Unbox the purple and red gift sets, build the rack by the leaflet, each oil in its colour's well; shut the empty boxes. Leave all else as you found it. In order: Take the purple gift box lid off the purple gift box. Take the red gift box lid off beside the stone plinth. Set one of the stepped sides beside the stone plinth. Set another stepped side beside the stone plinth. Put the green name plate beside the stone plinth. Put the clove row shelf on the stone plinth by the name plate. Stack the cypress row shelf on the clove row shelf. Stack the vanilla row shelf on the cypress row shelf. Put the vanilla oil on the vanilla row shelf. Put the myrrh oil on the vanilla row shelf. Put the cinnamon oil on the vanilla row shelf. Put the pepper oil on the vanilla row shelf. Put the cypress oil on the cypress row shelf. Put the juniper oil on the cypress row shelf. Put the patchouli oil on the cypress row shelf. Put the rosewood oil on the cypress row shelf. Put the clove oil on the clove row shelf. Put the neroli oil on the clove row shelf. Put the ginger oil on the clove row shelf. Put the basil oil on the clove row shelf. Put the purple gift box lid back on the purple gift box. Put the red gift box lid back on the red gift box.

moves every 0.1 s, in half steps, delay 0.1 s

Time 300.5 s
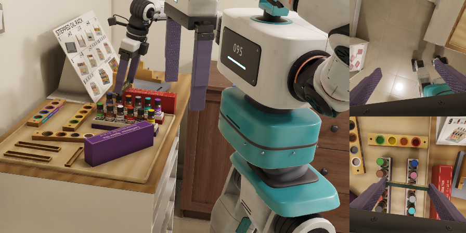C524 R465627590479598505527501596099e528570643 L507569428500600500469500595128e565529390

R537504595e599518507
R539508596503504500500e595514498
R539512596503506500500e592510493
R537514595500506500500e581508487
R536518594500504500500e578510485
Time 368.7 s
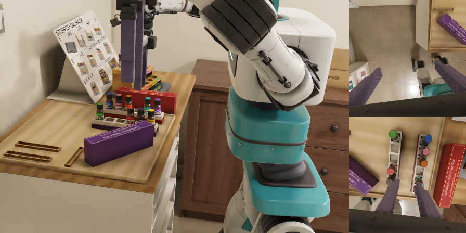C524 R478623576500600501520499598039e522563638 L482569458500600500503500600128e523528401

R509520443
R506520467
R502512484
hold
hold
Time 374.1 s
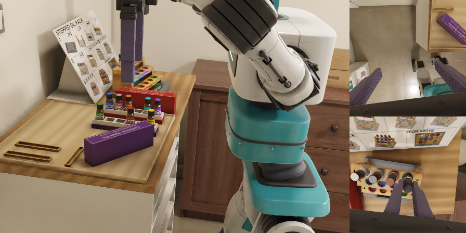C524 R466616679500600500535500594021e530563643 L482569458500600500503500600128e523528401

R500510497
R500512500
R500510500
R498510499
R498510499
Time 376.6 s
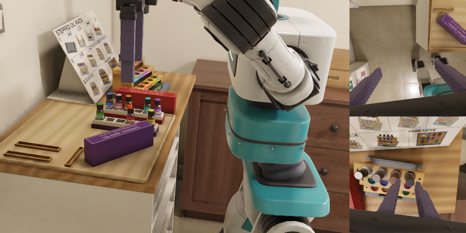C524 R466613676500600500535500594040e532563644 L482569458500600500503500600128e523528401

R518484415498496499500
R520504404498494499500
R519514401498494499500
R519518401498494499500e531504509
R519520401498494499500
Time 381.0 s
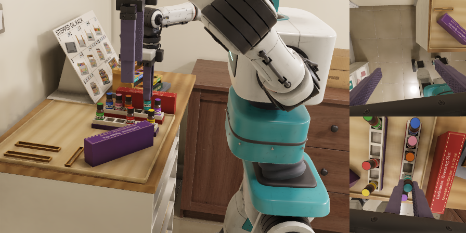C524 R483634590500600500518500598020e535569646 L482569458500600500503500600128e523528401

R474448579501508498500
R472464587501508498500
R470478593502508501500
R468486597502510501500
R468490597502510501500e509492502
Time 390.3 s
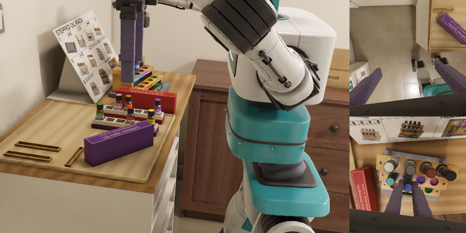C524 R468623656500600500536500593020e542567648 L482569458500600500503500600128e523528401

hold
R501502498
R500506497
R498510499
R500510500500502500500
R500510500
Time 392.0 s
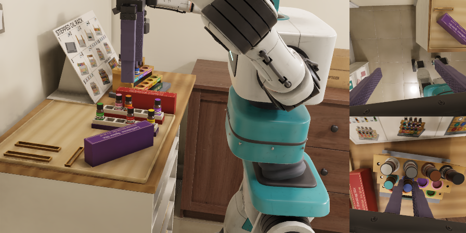C524 R468629655500600500537500593020e543569649 L482569458500600500503500600128e523528401

hold
hold
hold
hold
hold
R500484500
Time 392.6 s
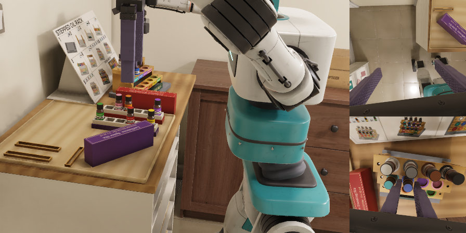C524 R468629655501600500536500593029e542569649 L482569458500600500503500600128e523528401

R501466496500500500511
R507452478500498500500
R515450458500496500500e516484502
R523468434500494500500
R531492415500494500500
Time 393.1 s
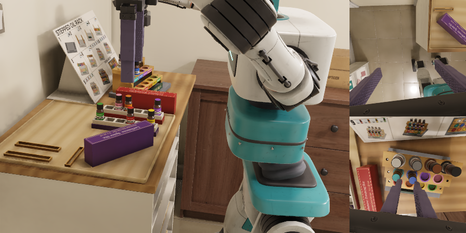C524 R470620650500600500535500594030e544566649 L482569458500600500503500600128e523528401

R533506406500492500500
R533510406498492499500
R531512405498492499500
R531512405498492499500
R533512406498492499500
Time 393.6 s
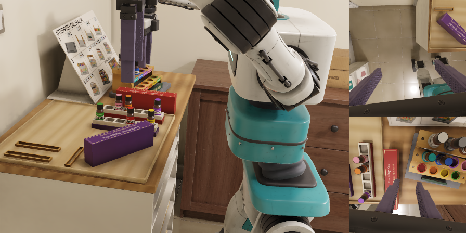C524 R479620626499600501528499596040e548567650 L482569458500600500503500600128e523528401

R534512405498492499500
R531510405497492500500
R530510407497494500500e472494491
R531514412498494499500e467490490
R528514423498494499500
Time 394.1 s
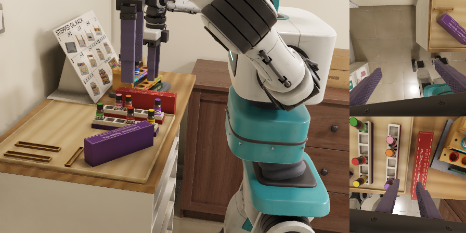C524 R488623600499600501521499598040e544567649 L482569458500600500503500600128e523528401

R519516444498494499500
R510518467
R504512485
hold
hold
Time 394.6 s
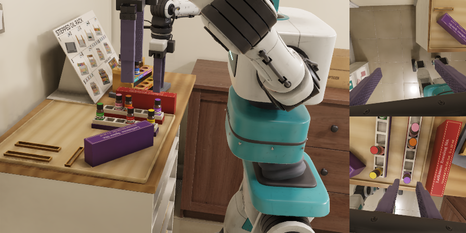C524 R492627587500600501517499598040e537566647 L482569458500600500503500600128e523528401

hold
R500516500498500499500
R500534500
R500548500
R500554500
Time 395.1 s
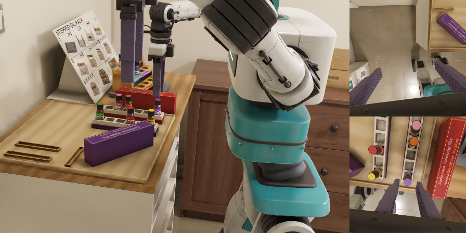C524 R492632587500600500517500598040e537567647 L482569458500600500503500600128e523528401

R500546500
R500532500499500502500
R500516500
hold
hold
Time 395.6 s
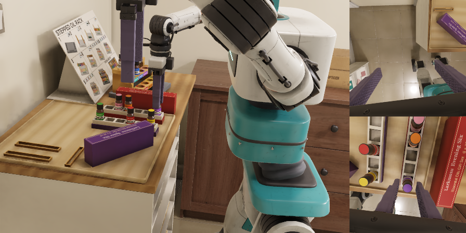C524 R493641587500600499517501598040e538571647 L482569458500600500503500600128e523528401

R500500500500500500468
hold
hold
hold
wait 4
R499482502
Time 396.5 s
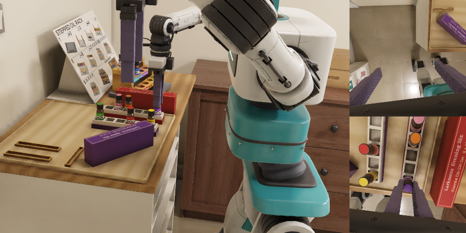C524 R493641587500600499517501598021e538571647 L482569458500600500503500600128e523528401

R498462506
R495444526500502500500
R488434551500504500500
R483436570501506498500
R480444584501506498500
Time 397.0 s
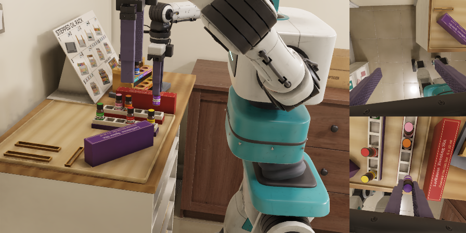C524 R491630593499600499519501598021e542568648 L482569458500600500503500600128e523528401

R476454593500506500500
R475464597502506501500
R476468598503506500500
R476468598503508500500
R474468599503508500500
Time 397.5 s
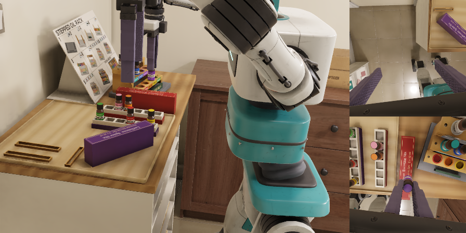C524 R484617618500600499524501597021e550567651 L482569458500600500503500600128e523528401

R474470599502508501500
R474470599502506501500e492490497
R475470600504506501500e481484495
R474482599504508501500
R475500597503508500500
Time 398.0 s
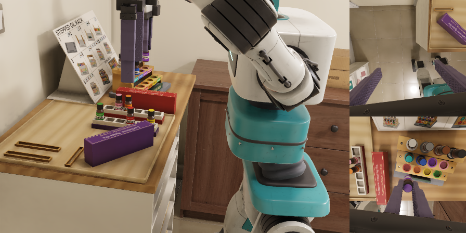C524 R477609645500600499531501595021e548565650 L482569458500600500503500600128e523528401

R477524584503506500500
R482544562504504501500
R489554537
R494552518
R498544506
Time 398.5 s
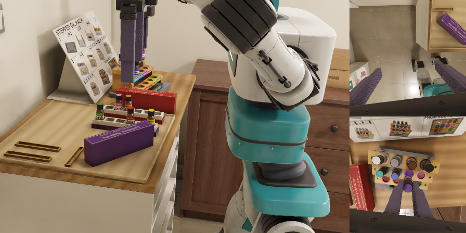C524 R472616664501600500536500593021e543565649 L482569458500600500503500600128e523528401

R500536500
R500522500
hold
hold
hold
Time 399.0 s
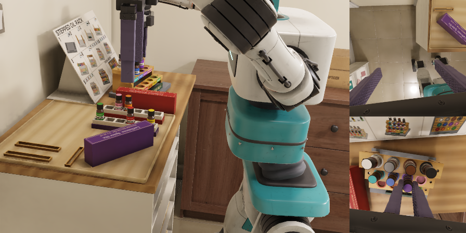C524 R472624665500600501536499593021e545567649 L482569458500600500503500600128e523528401

R500502500
R501506498499502502500
R501510498
R498510499
R498510499
R500510500
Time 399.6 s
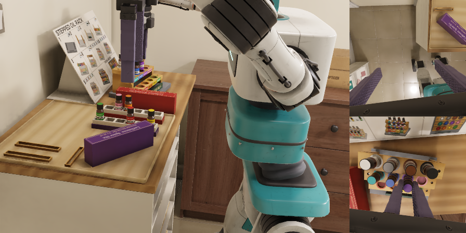C524 R472626665499600500536500593021e545568649 L482569458500600500503500600128e523528401

R500510500
R500510500
R500510500
R500510500
R501508498
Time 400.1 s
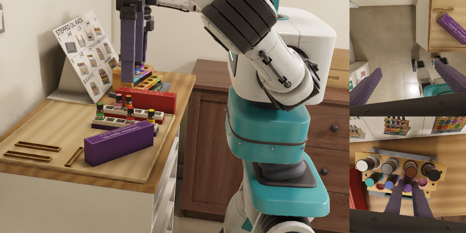C524 R472629665499600500536500593021e545568649 L482569458500600500503500600128e523528401

hold
hold
R500502500500500500515
R500500500500500500508
hold
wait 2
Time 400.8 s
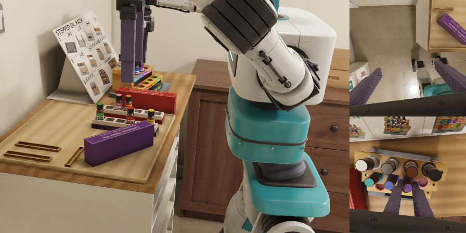C524 R472629665499600500536500593033e546569650 L482569458500600500503500600128e523528401

hold
hold
hold
hold
hold
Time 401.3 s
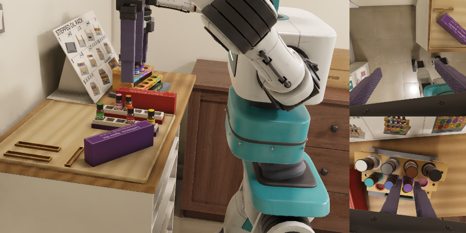C524 R472629665499600500536500593029e546569650 L482569458500600500503500600128e523528401

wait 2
R500484500
R500464497500500500511
R496446482500498500500
R492440461
R487458432500494500500
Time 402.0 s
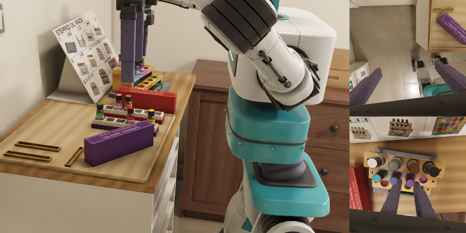C524 R472620662499600500536500593029e545567649 L482569458500600500503500600128e523528401

R483482408498492499500
R481498398500492497500e481490492
R481502398498492499500
R481502398498492499500
R481506398500492500500
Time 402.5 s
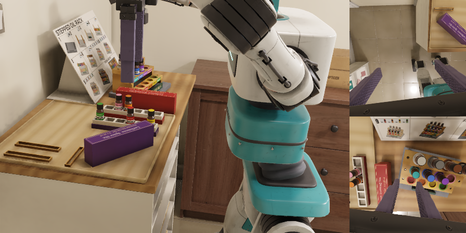C524 R467617637500600500529500596040e541565648 L482569458500600500503500600128e523528401

R481512398500492500500
R481516398498492499500
R481518398497492500500
R481518401497492500500
R483520408500492500500
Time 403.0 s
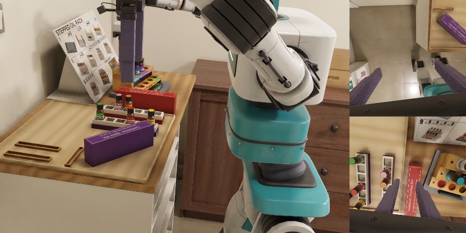C524 R462620608500600500522500598040e529565643 L482569458500600500503500600128e523528401

R484522416500494500500
R490526444
R494528472497498500500e491500493
R497518490e498496499
Re502500501
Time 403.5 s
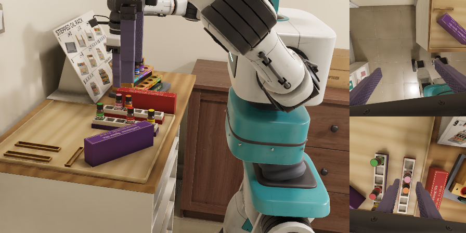C524 R459627593500600500518500598040e520566637 L482569458500600500503500600128e523528401

hold
hold
R499514502
R499532502502498501500
R499548502
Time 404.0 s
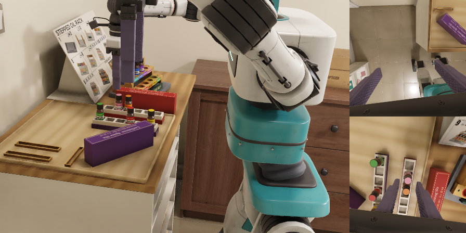C524 R459629593500600500517500598040e520567637 L482569458500600500503500600128e523528401

R502554501500500500500
R502546501
R500532500
hold
R500504500
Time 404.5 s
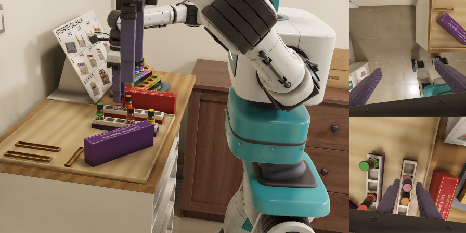C524 R459641593500600500517500599040e520571637 L482569458500600500503500600128e523528401

hold
R500500500500500500469
hold
hold
hold
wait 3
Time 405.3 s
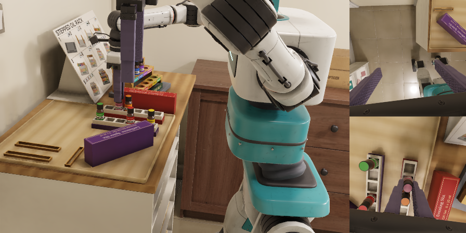C524 R459641593500600500517500599020e520571637 L482569458500600500503500600128e523528401

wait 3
R500484500
R498464503
R490442520500504500500
R482430542500506500500
R485432564500508500500
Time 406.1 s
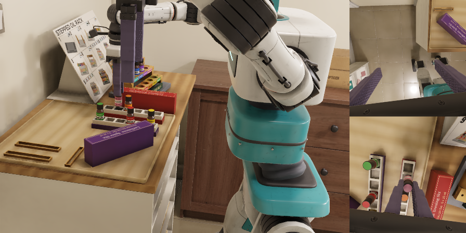C524 R458633595499600500518500598020e520569637 L482569458500600500503500600128e523528401

R491438579500508500500
R501444587500508500500
R508450590501508498500
R514454592503508500500
R520456592502506501500
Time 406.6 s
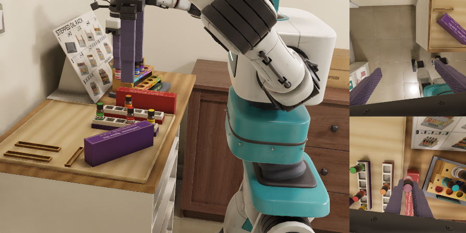C524 R456617616500600499525501597020e526564641 L482569458500600500503500600128e523528401

R524460593500506500500
R527468595501506498500
R532480596503506500500e532490515
R533488597
R536496597500504500500
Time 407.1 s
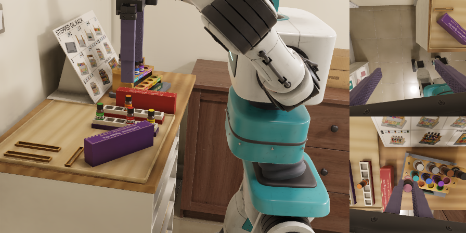C524 R463607642500600500531500595020e535562645 L482569458500600500503500600128e523528401

R538502598500506500500
R537510595
R536520587503504500500
R528530565
R518538545
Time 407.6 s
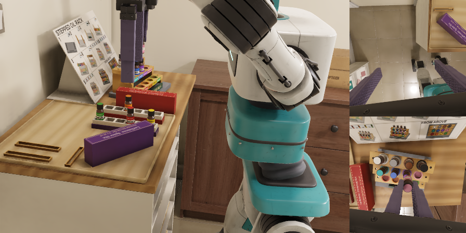C524 R473609668500600500535501594020e542563648 L482569458500600500503500600128e523528401

R510546526500502500500
R506548512500502500500
R502544504
R500536500
R500520497
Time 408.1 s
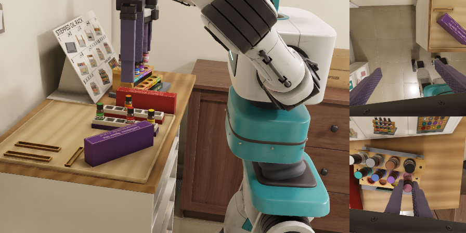C524 R476621675500600500536500593020e545566649 L482569458500600500503500600128e523528401

hold
R500498500
hold
R500500500
R500504500
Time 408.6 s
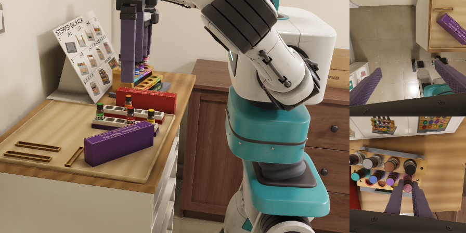C524 R476623675500600500536500593020e546567650 L482569458500600500503500600128e523528401

R500508500
R500510500
R500510500
R500510500
R500510500
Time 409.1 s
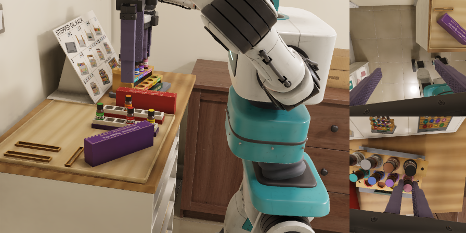C524 R476626675500600500536500593020e546567650 L482569458500600500503500600128e523528401

R500510500
R500510500
R500510500
R500510500
hold
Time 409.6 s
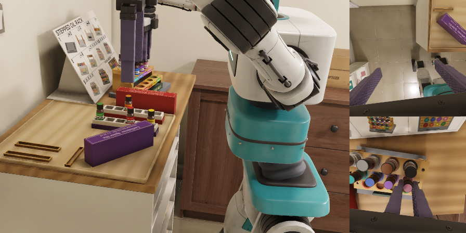C524 R476629675500600500536500593020e546568650 L482569458500600500503500600128e523528401

R500502500
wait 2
R500500500502500501514
R500500500502500501509
R500500500500500500500
hold
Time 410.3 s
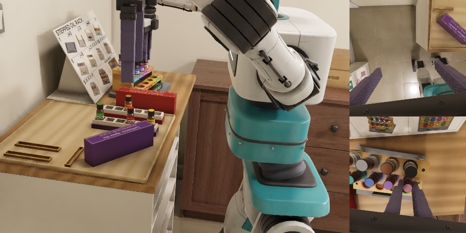C524 R476629675499600501536500593022e547568650 L482569458500600500503500600128e523528401

hold
hold
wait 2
R500484500
R498466496500500500511
R499452476500498500500
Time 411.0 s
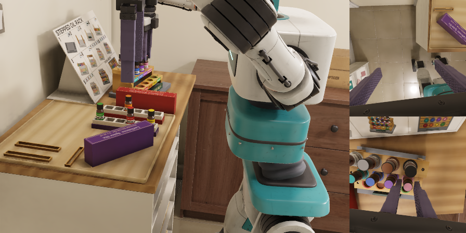C524 R476627675499600500536500593029e547568650 L482569458500600500503500600128e523528401

R497448452
R497466426500496500500
R496488408
R498500399498496499500
R496502398498494499500e498496499
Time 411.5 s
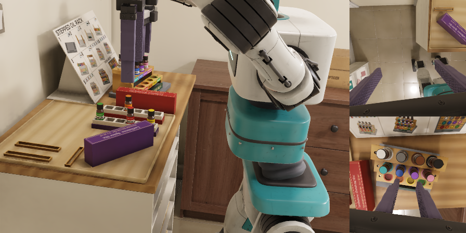C524 R475618657499600501533499594040e549567650 L482569458500600500503500600128e523528401

R495504397498494499500e492492497
R495508397498494499500
R496510398498494499500
R495508397497494500500
R495508399497496500500
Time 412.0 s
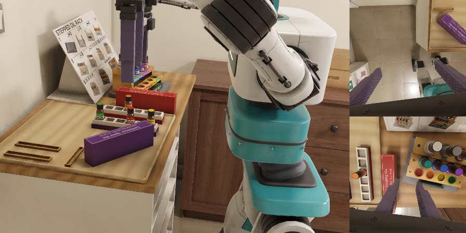C524 R474620628499600501528499596040e546566650 L482569458500600500503500600128e523528401

R495508399498496499500
R495508397498494499500
R495508397497494500500
R495510399497494500500e450490476
R497510401498494499500e444490471
